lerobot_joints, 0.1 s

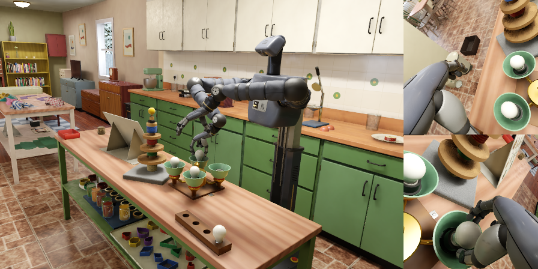R joints 93 10 -120 108 -112 95 -23, 447 -68 146, 0 0 -100, 58 -81 0, 54, tips 14 12 124, 24 81 126, 6 81 125, -10 40 66, -21 39 59. L joints 107 47 -107 104 83 -49 28, 573 142 317, 0 0 -100, -83 56 0, 96, tips 15 22 117, 21 -116 118, 4 -117 119, -12 -117 116, -28 -112 97. Torso joints 743. Base. Camera 1110 1330 663, -42 -87 -26, -90 43 3
{"right_j1.pos": 93.4, "right_j2.pos": 9.5, "right_j3.pos": -119.9, "right_j4.pos": 108.1, "right_j5.pos": -111.9, "right_j6.pos": 94.8, "right_j7.pos": -22.7, "right_grip.pos": 56, "right_thumb_x.pos": 14.5, "right_thumb_y.pos": 12.5, "right_thumb_z.pos": 124.1, "right_index_x.pos": 23.5, "right_index_y.pos": 81.4, "right_index_z.pos": 125.7, "right_middle_x.pos": 6.4, "right_middle_y.pos": 81.0, "right_middle_z.pos": 124.9, "right_ring_x.pos": -9.8, "right_ring_y.pos": 40.2, "right_ring_z.pos": 65.8, "right_little_x.pos": -21.1, "right_little_y.pos": 39.4, "right_little_z.pos": 59.5, "left_j1.pos": 106.9, "left_j2.pos": 46.8, "left_j3.pos": -107.2, "left_j4.pos": 104.0, "left_j5.pos": 83.5, "left_j6.pos": -48.8, "left_j7.pos": 28.1, "left_grip.pos": 100, "left_thumb_x.pos": 15.2, "left_thumb_y.pos": 22.3, "left_thumb_z.pos": 117.3, "left_index_x.pos": 20.9, "left_index_y.pos": -116.1, "left_index_z.pos": 117.8, "left_middle_x.pos": 3.9, "left_middle_y.pos": -116.6, "left_middle_z.pos": 119.4, "left_ring_x.pos": -12.2, "left_ring_y.pos": -116.9, "left_ring_z.pos": 115.7, "left_little_x.pos": -27.9, "left_little_y.pos": -111.7, "left_little_z.pos": 96.9, "t1.pos": 742.9, "forward.pos": 0.0, "left.pos": 0.0, "turn_left.pos": 0.0}

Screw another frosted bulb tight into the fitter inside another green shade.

{"right_j1.pos": 96.5, "right_j2.pos": 14.7, "right_j3.pos": -123.7, "right_j4.pos": 117.7, "right_j5.pos": -126.4, "right_j6.pos": 85.9, "right_j7.pos": -39.2, "right_grip.pos": 56, "right_thumb_x.pos": 14.6, "right_thumb_y.pos": 13.3, "right_thumb_z.pos": 124.2, "right_index_x.pos": 23.5, "right_index_y.pos": 81.9, "right_index_z.pos": 125.6, "right_middle_x.pos": 6.4, "right_middle_y.pos": 81.0, "right_middle_z.pos": 124.9, "right_ring_x.pos": -9.9, "right_ring_y.pos": 40.2, "right_ring_z.pos": 65.8, "right_little_x.pos": -20.8, "right_little_y.pos": 39.4, "right_little_z.pos": 59.7, "left_j1.pos": 107.2, "left_j2.pos": 46.7, "left_j3.pos": -107.1, "left_j4.pos": 103.9, "left_j5.pos": 83.8, "left_j6.pos": -49.1, "left_j7.pos": 27.9, "left_grip.pos": 100, "left_thumb_x.pos": 15.9, "left_thumb_y.pos": 22.3, "left_thumb_z.pos": 116.9, "left_index_x.pos": 20.9, "left_index_y.pos": -116.5, "left_index_z.pos": 118.0, "left_middle_x.pos": 3.9, "left_middle_y.pos": -116.6, "left_middle_z.pos": 119.3, "left_ring_x.pos": -12.2, "left_ring_y.pos": -116.9, "left_ring_z.pos": 115.7, "left_little_x.pos": -28.4, "left_little_y.pos": -113.3, "left_little_z.pos": 95.2, "t1.pos": 739.7, "forward.pos": 0.0, "left.pos": 0.0, "turn_left.pos": 0.0}
